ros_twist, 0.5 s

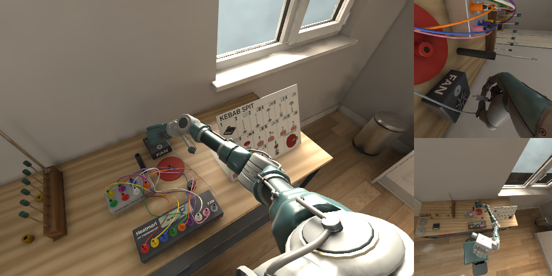R 722 -122 110, 80 6 -60, -7 100 0, 1, tips 18 34 107, 21 56 108, 7 45 63, -10 43 55, -22 42 50. Base. Camera 122 -43 740, 56 -33 -76, -51 -86 0

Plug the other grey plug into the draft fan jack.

twist: {linear: {x: 0.001, y: 0.003, z: -0.024}, angular: {x: 0.01, y: -0.01, z: 0.01}}
gripper: {position: 0.000}
thumb: {thumb_x: -0.001, thumb_y: -0.008, thumb_z: 0.004}
index: {index_x: -0.002, index_y: 0.006, index_z: 0.004}
middle: {middle_x: 0.000, middle_y: 0.000, middle_z: 0.000}
ring: {ring_x: 0.000, ring_y: 0.000, ring_z: 0.000}
little: {little_x: 0.000, little_y: 0.000, little_z: 0.000}
cmd_vel: {linear: {x: 0.000, y: 0.000}, angular: {z: 0.000}}
